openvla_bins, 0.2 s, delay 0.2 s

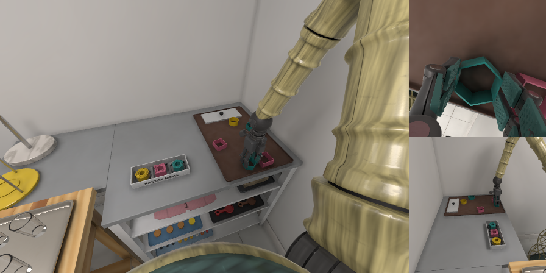R 221 114 775, 0 77 64, 91 -27 32, 57. Base. Head -24 41. Camera 1479, 0 -75 -66

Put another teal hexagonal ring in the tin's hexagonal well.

121 115 116 128 128 128 119 128 128 128 128 128
